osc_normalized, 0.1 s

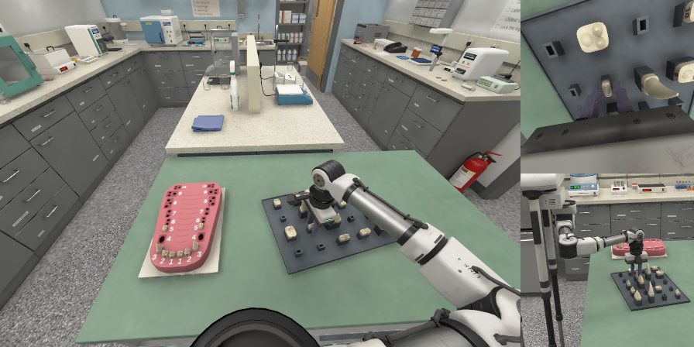R 616 -202 43, 0 0 -100, 98 21 0, 26. Base. Head -3 42. Camera 253 -5 610, 74 -5 -67, -6 -100 0

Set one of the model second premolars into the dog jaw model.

[0.000, 0.000, 0.000, 0.000, 0.000, 0.000, 1.00, 0.000, 0.000, 0.000, 0.000, 0.000]
